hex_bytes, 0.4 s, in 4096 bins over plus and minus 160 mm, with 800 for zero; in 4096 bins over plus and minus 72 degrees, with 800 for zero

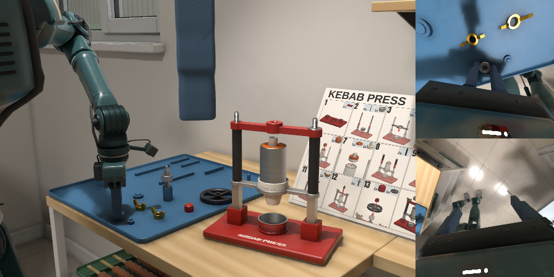R -9 42 327, 0 100 0, 3 0 -100, 110. L -213 404 983, -1 100 -1, 17 0 -99, 25. Base. Camera 425, -1 24 97, 100 2 0

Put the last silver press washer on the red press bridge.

8008008008008008000008487D26BB800800800DC4800800800
